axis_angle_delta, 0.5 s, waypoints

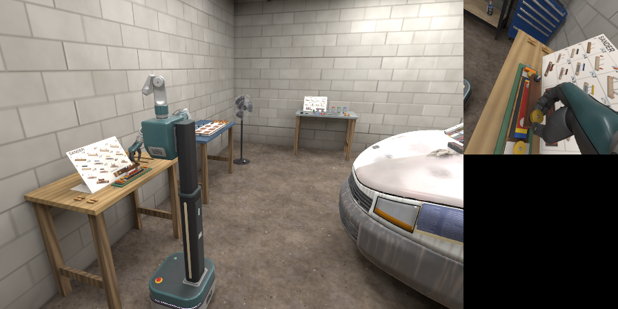R 450 -216 113, -1 0 -100, 32 95 0, 19, tips 14 30 124, 24 64 126, 6 63 125, -10 41 58, -21 40 53. Base. Camera -759 1225 768, 29 -90 -33, -95 -30 0

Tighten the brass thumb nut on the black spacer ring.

position: -0.2 0.0 -0.1; rotation: -0.01 0.00 -1.00 38.9; gripper: 0.4; thumb: 0.5 2.1 -0.7; index: -0.2 -1.3 -0.4; middle: 0.0 -1.0 -0.4; ring: -0.1 0.3 -0.2; little: 0.0 0.2 -0.2
base: 0.0 0.0 0.0
